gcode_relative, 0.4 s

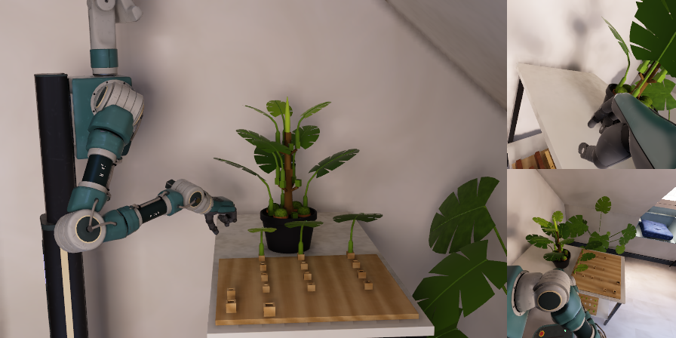R 352 -71 79, 23 36 -90, 88 31 35, 15, tips 15 26 125, 15 68 125, 6 44 75, -10 40 66, -21 39 59. Base. Camera -196 -1810 594, 35 92 -19, 93 -36 -2

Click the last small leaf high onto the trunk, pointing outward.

G91 G1 X-8.3 Y-33.8 Z-11.0 A5.0 B7.5 C-12.9 S15.0
